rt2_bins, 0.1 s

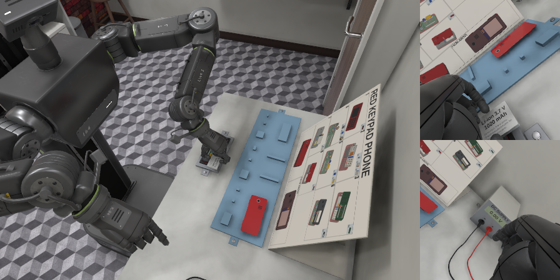R 474 -287 239, 0 0 -100, 100 0 0, 61, tips 13 -11 103, 13 89 104, 5 37 63, -9 34 56, -18 33 50. L 490 36 37, 0 -9 -100, -100 3 -1, 18, tips 14 -17 91, 14 -59 91, 6 -37 58, -8 -35 51, -18 -33 47. Camera 702 -399 760, -28 55 -78, 93 37 -7

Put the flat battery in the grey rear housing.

0 128 128 128 128 128 128 62 128 128 128 128 128 128 128 128 128 128 128 128 128 128 128 125 133 127 128 128 128 205 128 128 128 128 128 128 128 128 128 128 128 128 128 128 128
